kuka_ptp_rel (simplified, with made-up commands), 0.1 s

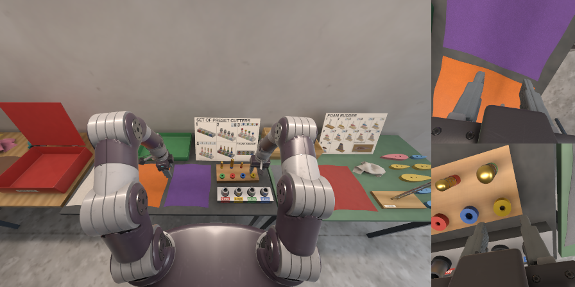R joints 7 36 26 92 2 26 -6, 461 -234 108, 0 1 -100, -5 -100 -1, 47. L joints 11 23 27 99 5 32 -95, 427 249 169, -1 -5 -100, -99 -17 2, 52. Torso joints 783. Base. Head 0 48. Camera 22 0 838, 67 0 -74, 0 -100 0

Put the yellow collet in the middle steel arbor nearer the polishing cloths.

R: PTP_REL {A1 -0.17, A2 1.05, A3 0.10, A4 -0.84, A5 -0.22, A6 -0.48, A7 -0.41}
L: PTP_REL {A1 0.05, A2 0.15, A3 -0.05, A4 -0.26, A5 -1.05, A6 -0.04, A7 -2.09}
